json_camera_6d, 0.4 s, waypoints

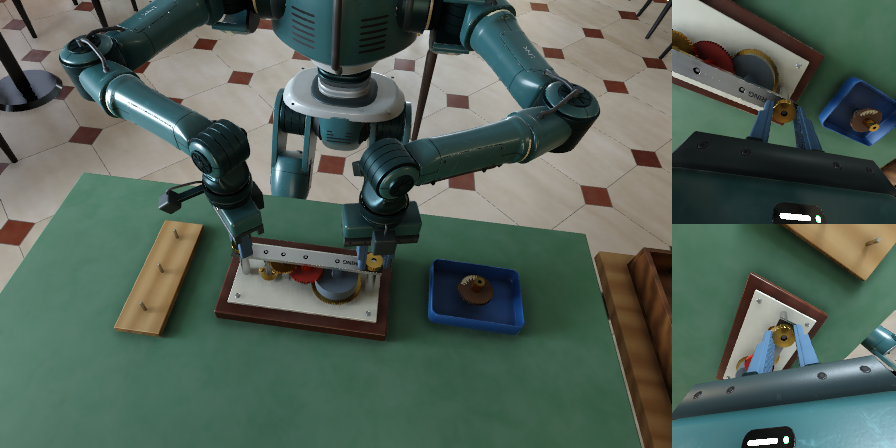R -159 31 760, -3 62 78, -54 -67 51, 28. L 62 59 745, -3 63 78, 100 -5 8, 29. Base. Camera 1586, 3 -63 -78
{"right": {"position": [-0.159, 0.031, 0.760], "rotation": [-0.840, 0.406, -0.361, -0.542, -0.667, 0.511], "gripper": 0.028}, "left": {"position": [0.062, 0.059, 0.745], "rotation": [-0.085, -0.778, 0.622, 0.996, -0.048, 0.076], "gripper": 0.029}, "base": [0.000, 0.000, 0.000]}

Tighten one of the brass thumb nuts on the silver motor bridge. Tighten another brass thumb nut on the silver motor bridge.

{"right": {"position": [-0.159, 0.032, 0.760], "rotation": [-0.981, -0.170, 0.094, 0.191, -0.762, 0.619], "gripper": 0.000}, "left": {"position": [0.061, 0.059, 0.746], "rotation": [0.638, -0.589, 0.497, 0.770, 0.511, -0.382], "gripper": 0.000}, "base": [0.000, 0.000, 0.000]}
